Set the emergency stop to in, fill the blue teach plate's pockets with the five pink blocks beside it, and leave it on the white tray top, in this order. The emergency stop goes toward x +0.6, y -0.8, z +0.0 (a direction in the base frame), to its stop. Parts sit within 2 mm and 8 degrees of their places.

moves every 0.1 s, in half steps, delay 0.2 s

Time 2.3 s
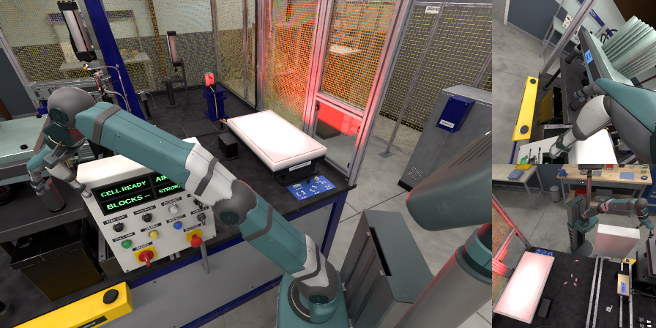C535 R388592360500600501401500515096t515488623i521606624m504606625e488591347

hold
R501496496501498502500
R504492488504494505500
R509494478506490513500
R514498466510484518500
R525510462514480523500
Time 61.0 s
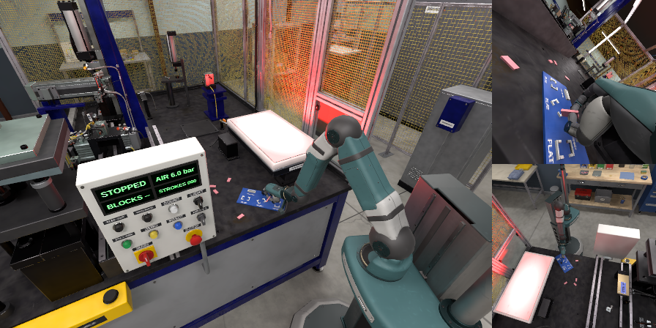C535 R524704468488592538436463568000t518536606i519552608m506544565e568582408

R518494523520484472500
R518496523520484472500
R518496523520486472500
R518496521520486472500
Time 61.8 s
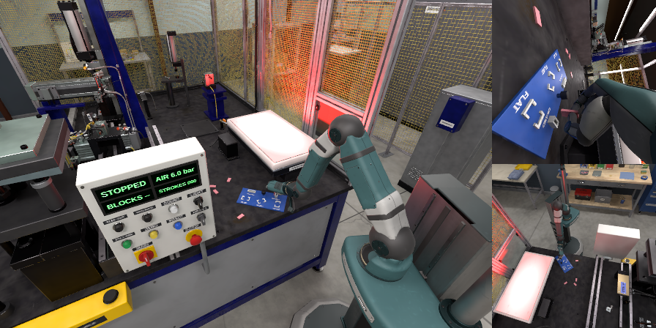C535 R533702479511576564411479540000t518536606i519552608m506544565e570583410

R510508511510494486500
R506510506506496492500
hold
hold
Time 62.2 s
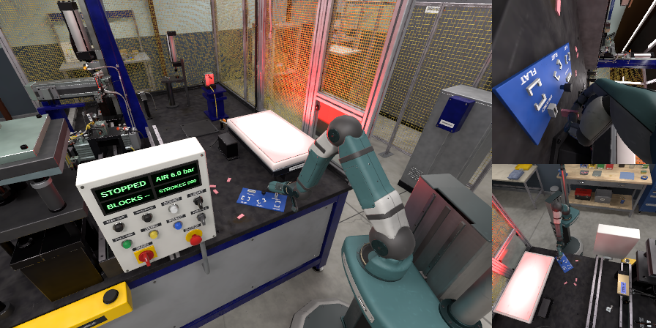C535 R535703483516568571406488532000t518536606i519552608m506544565e570584412

hold
R497508499498500501500
R495516497496500501500
R495518497
R497516499
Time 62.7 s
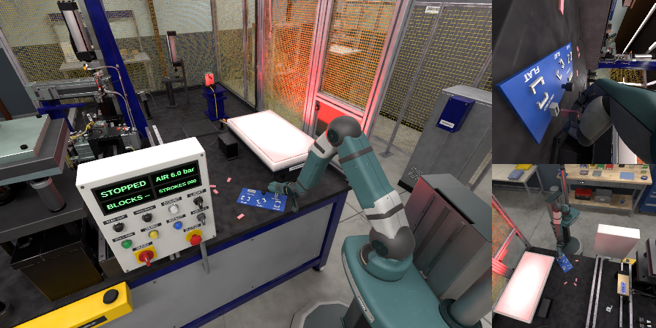C535 R535704483516568572406489532000t518536606i519552608m506544565e570585413

R502516499
R502518499
R500512500
R500504500
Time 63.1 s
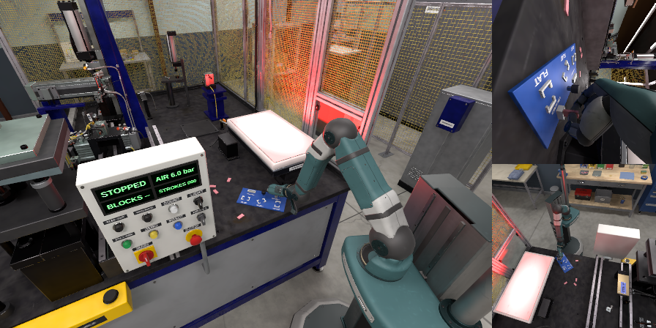C535 R535707482516569571406489532000t517536606i519552608m506544565e569588415

hold
hold
Rt500502499i500498499
Rt501500500i500499500
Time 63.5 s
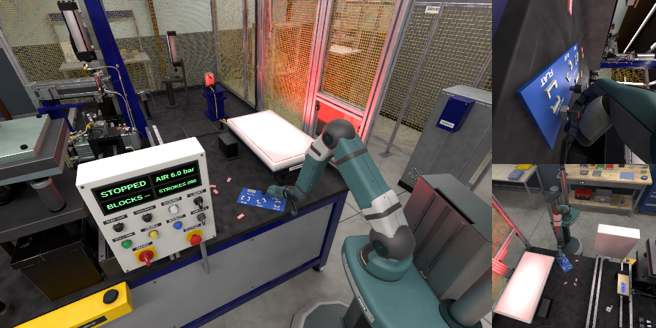C535 R535709482516569571406488532000t517536606i519552608m506544565e568589415

Rt500498500i500502500
Rt500495501i499504500
Rt500492501i499511499m500500502
Rt500494501m500499505
Rt500499500i499506500m500499505
Rm500500506
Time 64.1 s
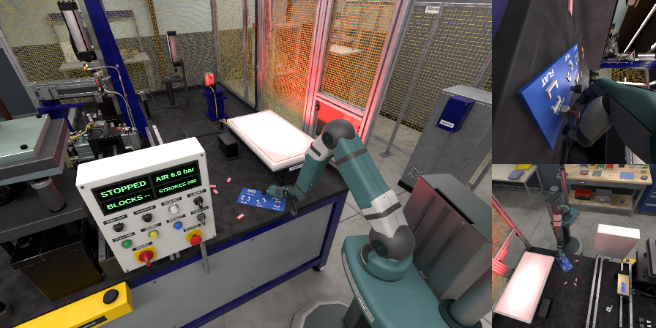C535 R535709482516569571406489532007t517530607i518560608m506544567e568589416

Rt500502499m500500502
Ri500499500m500500502
Rm500500502
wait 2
R500484500
R500466500
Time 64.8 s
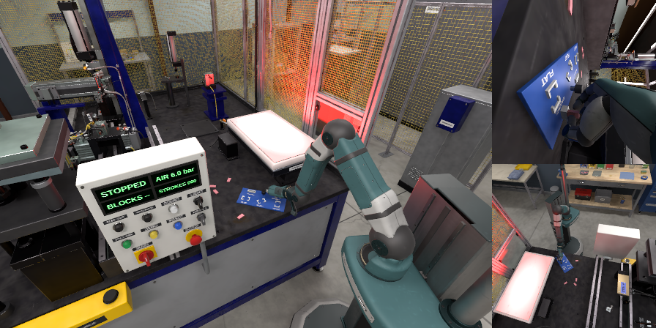C535 R535709482516569571406489532007t517531606i518563608m506543574e568589416

R498452494496502501500
R495450485493502504500
R490460465485506511500
R485474448476510517500
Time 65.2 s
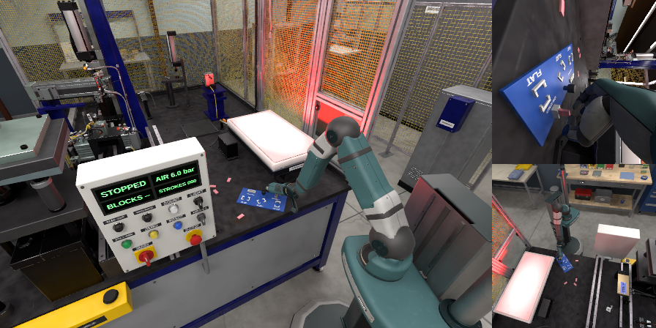C535 R535703482516570570406488533007t517531606i518563608m506543574e570584411

R481480443474510517500
R482480447476510517500
R486486458479508513500
R490492470486506509500
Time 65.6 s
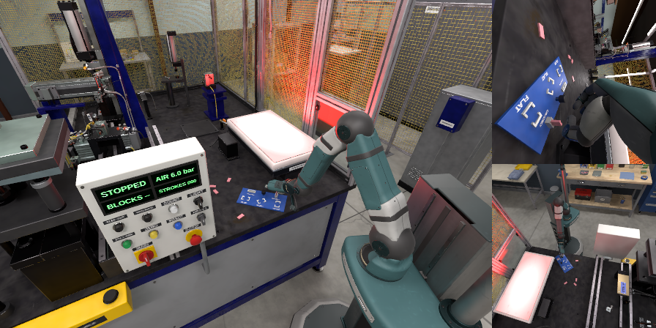C535 R532697472511580558410484540007t517531606i518563608m506543574e573576402

R493496485
hold
R498500501498500501500
R500500500
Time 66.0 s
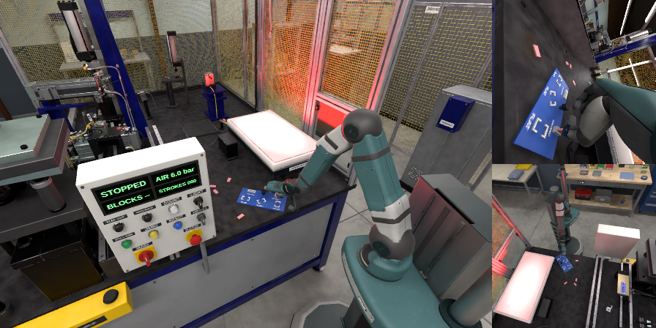C535 R530695465508587549413482545007t517531606i518563608m506543574e574573397

R500500500500500500500
B501500500
B509500500
B523500500
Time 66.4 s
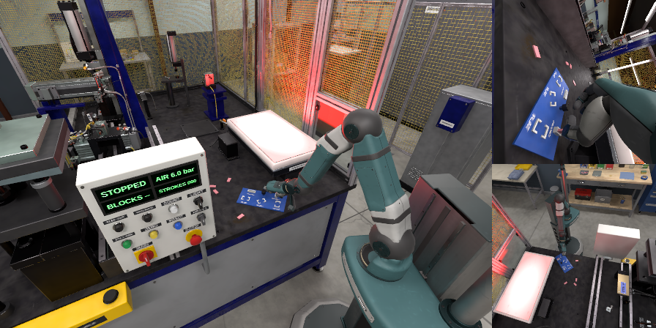C535 R530695465508587549413483546007t517531606i518563608m506543574e574573397

B538500500
B549500501
B554500501
B553500501
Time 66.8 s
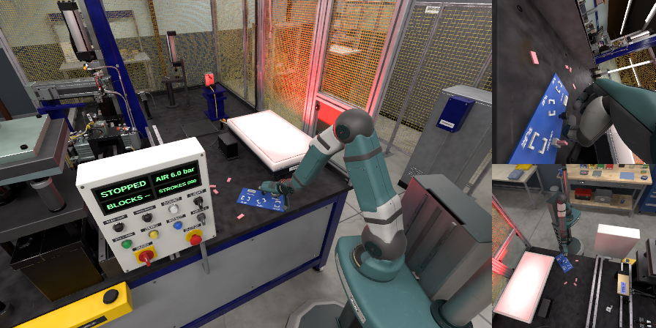C535 R521695464508587549413482546007t517531606i518563608m506543574e565573397

B547500501
B536500501
B521500500
hold
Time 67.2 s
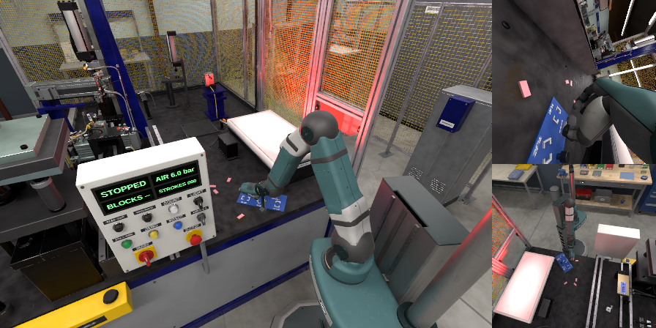C535 R498695463508587549413483545007t517531606i518563608m506543574e543573396

hold
hold
R497500499
hold
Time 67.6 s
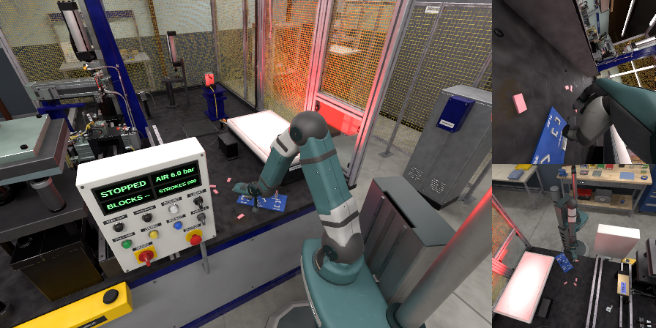C535 R493695463508587549413483546007t517531606i518563608m506543574e538573395

hold
R500506494496502501500t500494500i499506500
R499514485491506503500t500492502i499508500
R499526473484510508500
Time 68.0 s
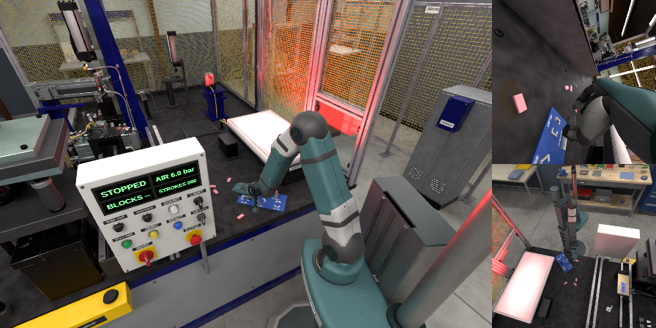C535 R493695463508587549413483545007t517531606i518563608m506543574e538573395

R499536465478514510500t500497500
R498538463473516507500
R499536465470516504500
R498530469469516502500
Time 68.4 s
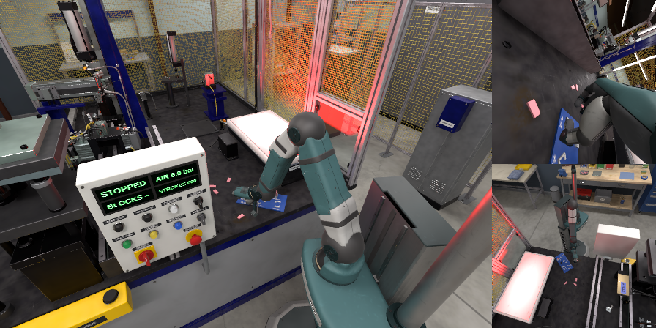C535 R493700457506592538417484553019t517524608i517570608m506543574e536574396

R497526472472514499500
R497522480478510499500
R497518486487508498500
R500510494494504500500
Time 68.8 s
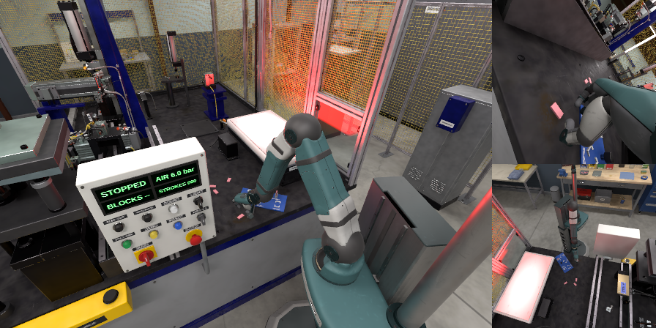C535 R493707450508598516424495565019t517524607i517571608m506543574e534575397

hold
hold
hold
R490504501500498500500
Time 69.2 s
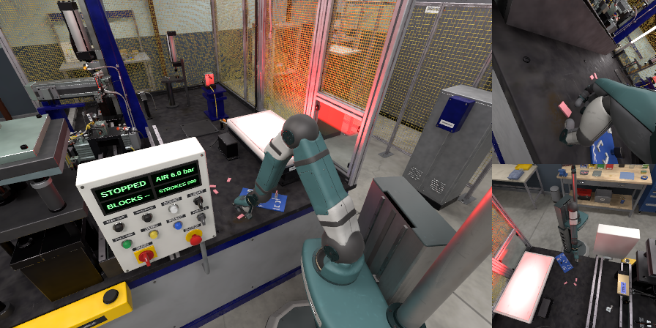C535 R493710448509599510426500567019t517524607i517571608m506543574e533576398

R482510502
R480518503500496500500
R480522503
R485522501500498500500
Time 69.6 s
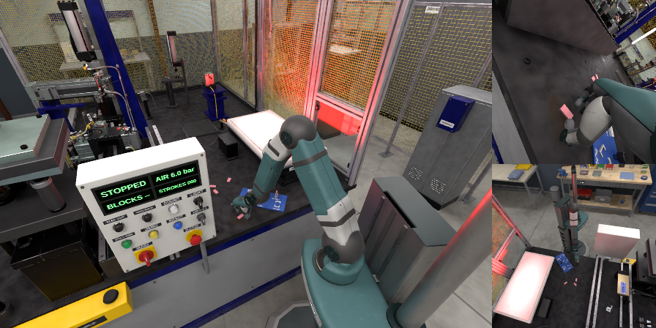C535 R490711448509599510425500567019t517524607i517571608m506543574e532577399

R494518500
R500510500
R500502500500500500500
hold
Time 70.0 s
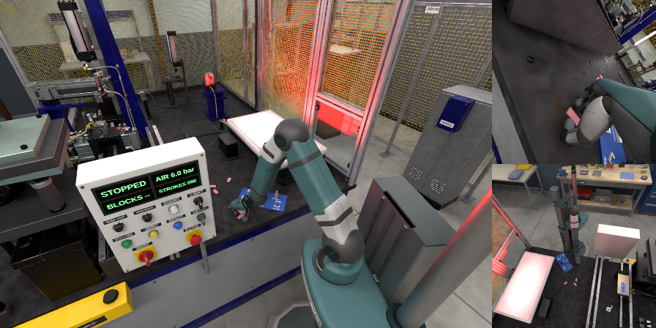C535 R488716448509599510424500565019t517524607i517571608m506543574e529581402

hold
Rt500505500i501495500
hold
Ri500495500
Ri500495500
Rt500501500i500495500
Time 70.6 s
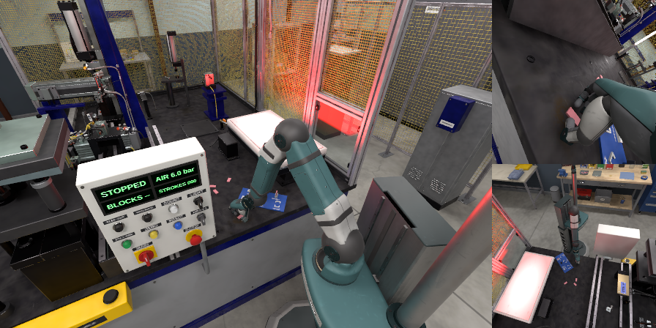C535 R488716448509599510424500565014t517527607i517567608m506543574e528581402

Rt500501500i501495500
Rt501503500i501495500
Rt501504500i501495500
Rt500504500i500495500
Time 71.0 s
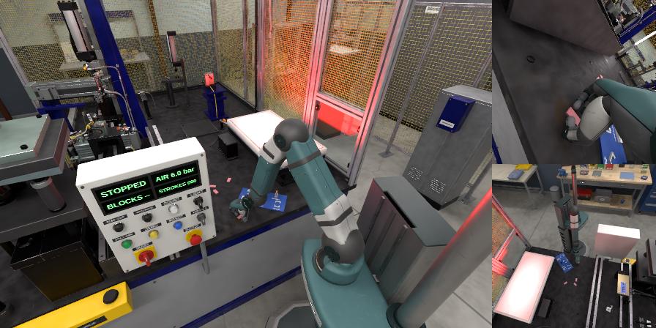C535 R488716448509599510424500565009t517529607i518562608m506543574e528581402

Rt500499499i500499499
R500502500t500501498i500497498m500500499
Rt500502498m500500497
Rt500503499
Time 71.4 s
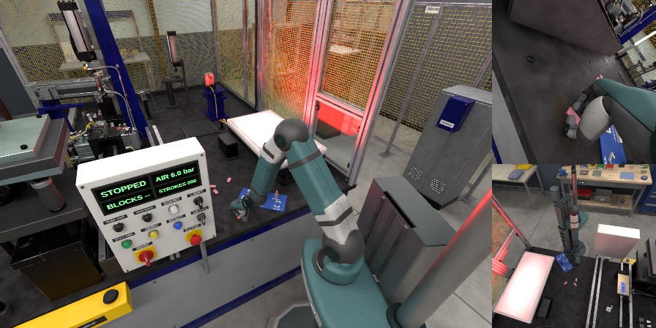C535 R488715448509599510424500565005t518531607i518558609m506543574e528581402

Rm500500497
Rm500500497
Rm500500497
Rm500500497
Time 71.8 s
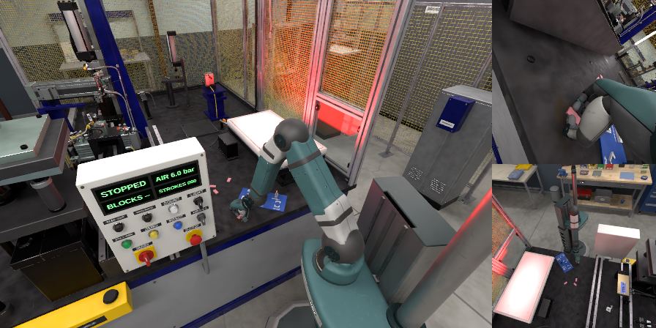C535 R488716448509599510424500565004t518532607i518559608m506543571e528581402

R500500500
R500496500
R503492501
R509488508501504502500
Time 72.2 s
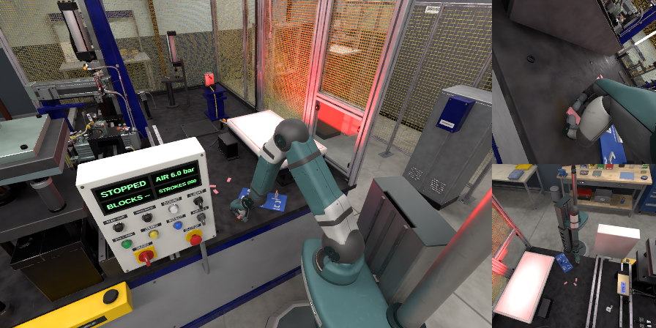C535 R488716448509599510424500565004t518532607i518559608m506544567e528581402

R518486517502510506500
R531486528505516509500
R544486536506520511500
R554482547506526513500
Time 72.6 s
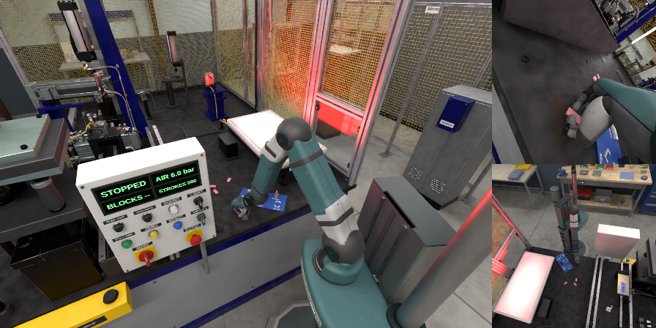C535 R490713450507599510427498568004t518532607i518559608m506543567e530580401

R563480555504530511500
R565482556496530508500
R563486555488530502500
R557494548484526501500
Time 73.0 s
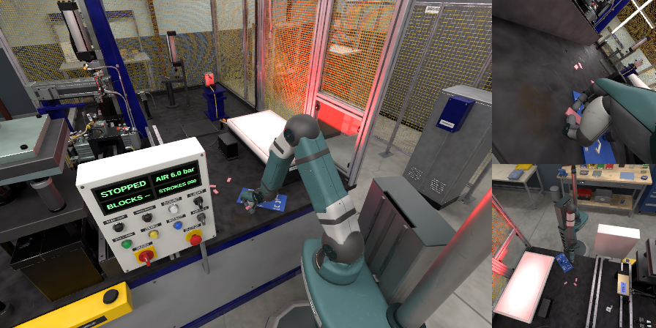C535 R500710459501599513441490580004t518532607i518559608m506543567e537578403

R548502543485522501500
R536508530489516499500
R524512519491510499500
R514510510
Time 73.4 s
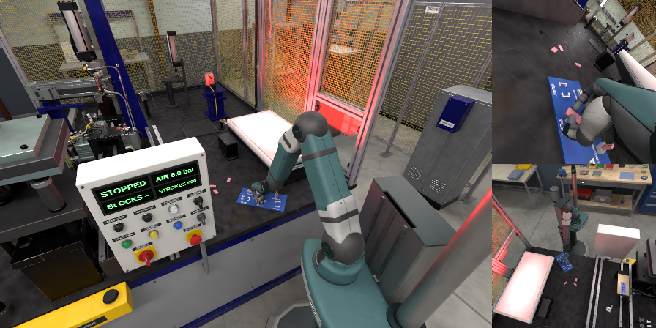C535 R511708469500600503458498591004t518532607i518559608m506543567e543578406

R506504504500502500500
hold
hold
R500502500500502500500
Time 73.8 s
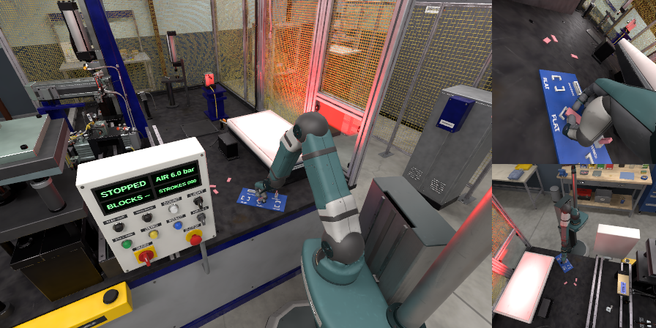C535 R514710472501600499462502593004t518532607i518559608m506543567e544579408

R501506502499506503500
R501508502497506503500
R503508501497506503500
R503508501499506503500
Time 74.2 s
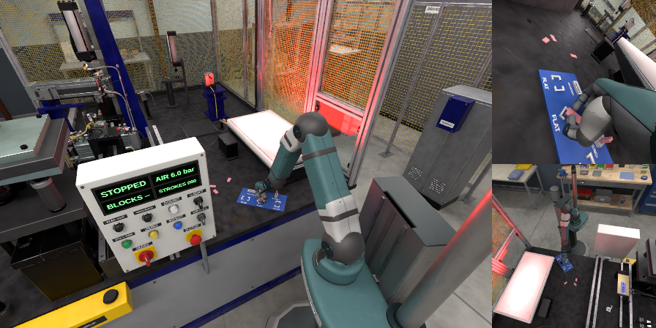C535 R514711472500600498464501593004t518532607i518559608m506543567e544580409

R500510500
R500510500501502502500
R500510500
hold
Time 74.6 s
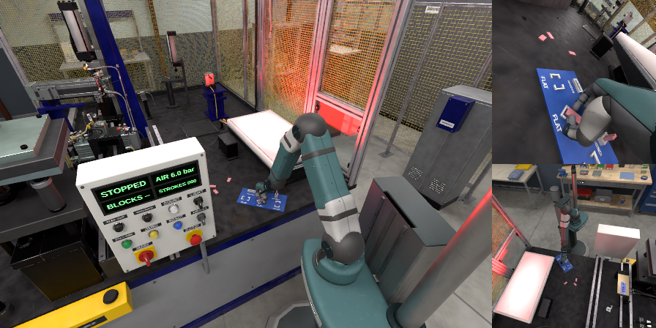C535 R514713472498600497467502595004t518532607i518559608m506543567e543581410

R500506500
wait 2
Rt500501499i500498499
Rt500500501i500499500
Rt500498500i500502500
Rt500495501i500505500
Rt499495500i499505500
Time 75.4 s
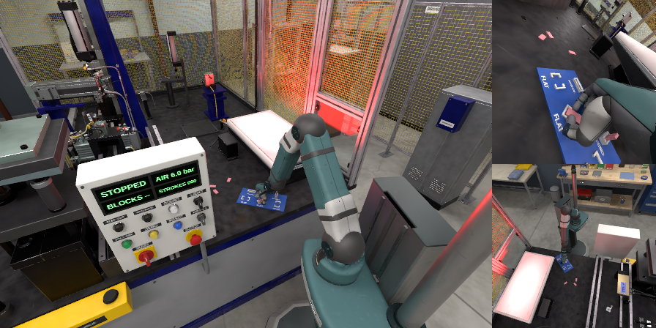C535 R514713472497600498468501595005t518532607i518559607m506543567e543582411

hold
Rt500497500i499503501
Rt500497501
Rt500497501
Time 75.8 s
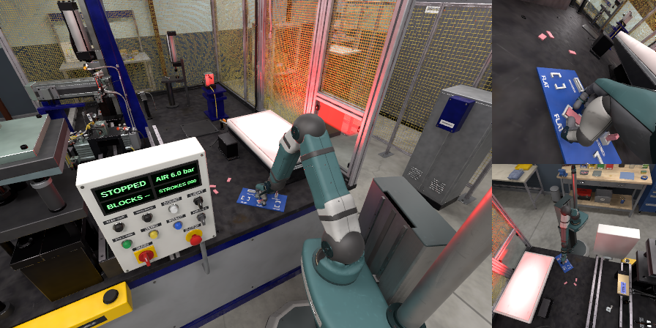C535 R514714472497600497468502595011t517528606i518563607m506543567e543582411

hold
Rt500497501
Rt500502500i500501500m500500503
Rm500500505
R496494501501502502500t500500499i500504500m500500505
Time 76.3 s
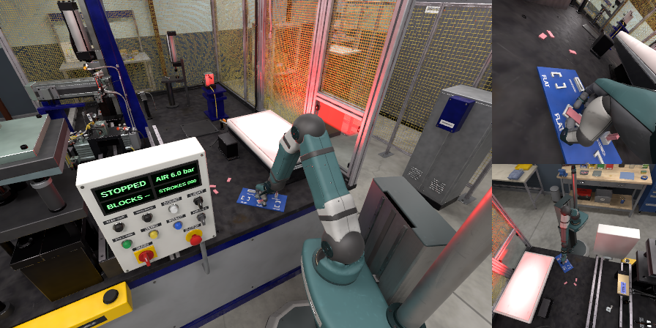C535 R514714472497600497468502595014t517525607i518564608m506543567e543582411

R485484507502504506500t500499500m500500503
R469478515506508513500m500500503
R452478521509512520500
R437482526511514526500
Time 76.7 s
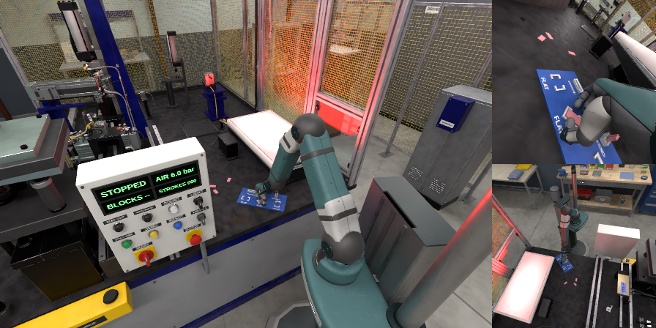C535 R513713473495600498469500595015t517526606i518568608m506543572e543581411

R429486528510516530500
R424490530507516533500
R420496533505516534500
R417500535501516534500
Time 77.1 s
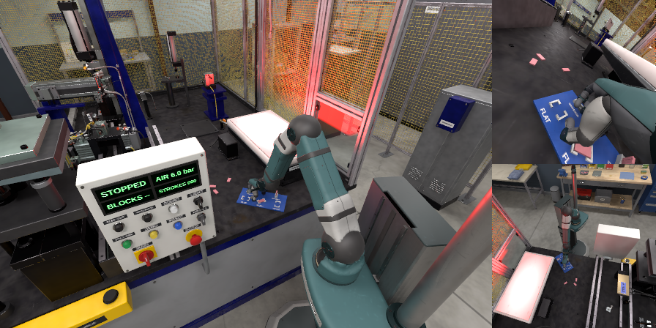C535 R500708478477597506480489597015t517526607i517569608m506543574e539583411

R412504538494516534500
R408506540491516535500
R406508540488516534500
R408506540489516531500
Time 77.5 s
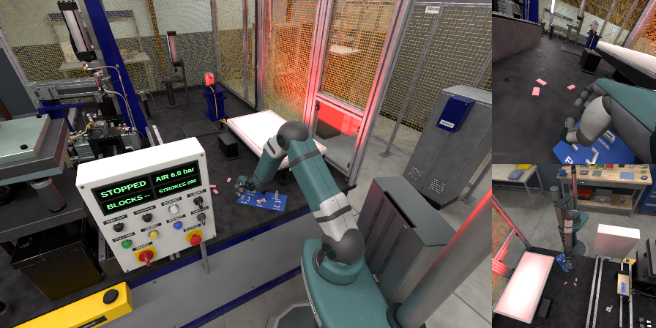C535 R482708486455589510495487599015t517526607i517569608m506543574e532590415

R414504538489514531500
R430504530492512526500
R452506521494508519500
R472506512496506512500
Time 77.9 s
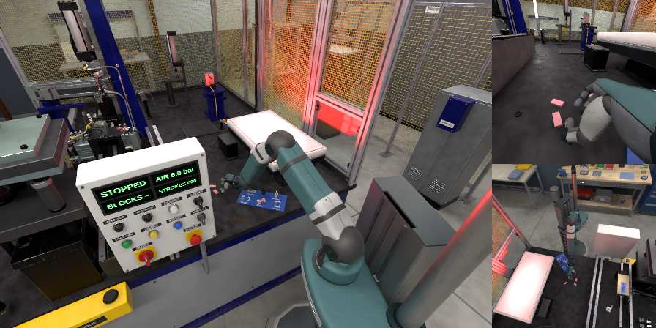C535 R461709495437577509509496600015t517526607i518569608m506543574e523600418

R487502506
hold
hold
R502500499
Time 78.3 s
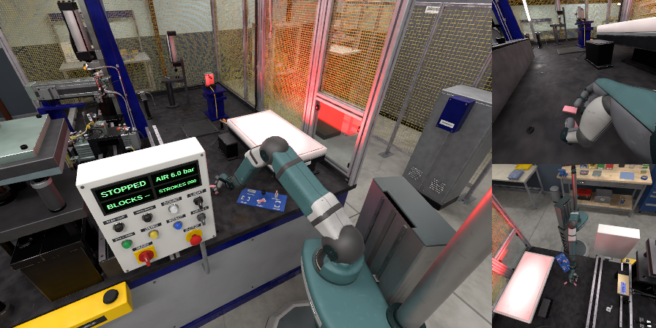C535 R453710498430571509514501599015t517526607i518569608m506543574e520605420

R497502505
R493506517
R486512528
R482518536
R485520530
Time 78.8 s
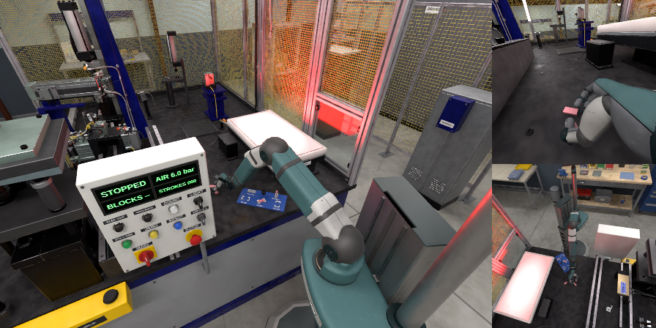C535 R453710499430571509514500599015t517526607i518569608m506543574e520607420

R493522517
R500518506
R501510502
hold
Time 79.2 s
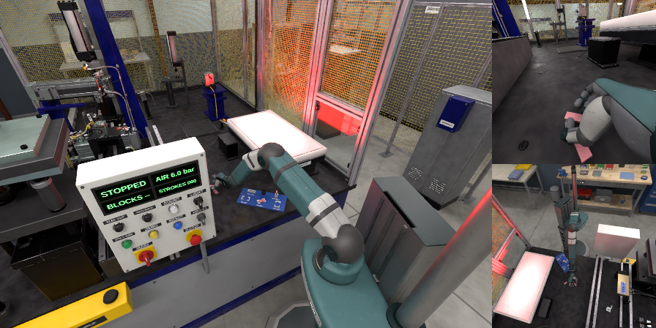C535 R449714505430571509514501599015t517526607i517569608m506543574e518613423

hold
Rt499506499i500495500
hold
Ri500495500
Rt500502500i500495500
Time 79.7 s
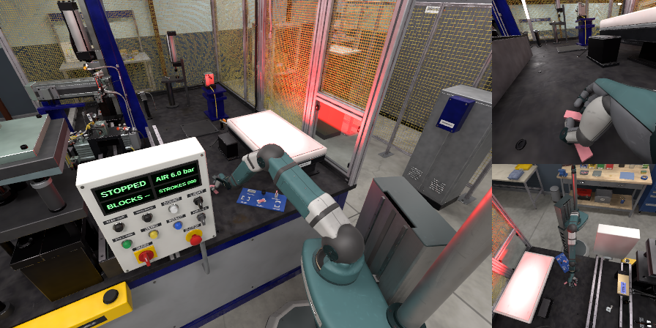C535 R450715505430571510514500599015t518526607i518568608m506543574e518614423

R500502500500500500500i500495500
Rt500501500i500495500
Rt500502500i500495500
R499500498t500503500i501495500
